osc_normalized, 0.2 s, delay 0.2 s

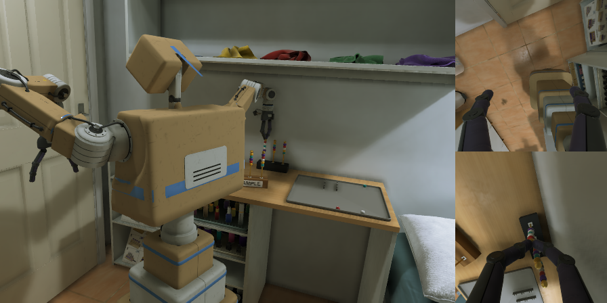R 146 -783 180, 0 -2 -100, 0 -100 2, 0, tips 0 -6 145, 0 9 147. L 409 219 136, 0 0 -100, 0 -100 0, 126, tips 0 75 146, 0 -74 147. Base. Camera -703 688 521, 58 -77 -25, -79 -61 5

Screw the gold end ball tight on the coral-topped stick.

[0.002, -0.002, 0.023, 0.000, 0.000, 0.000, 1.00, 0.000, -0.006, 0.000, 0.000, 0.009, 0.003, 0.000, 0.000, 0.000, 0.000, 0.000, 0.000, -1.00, 0.000, 0.000, 0.000, 0.000, 0.000, 0.000, 0.000, 0.000, 0.000]
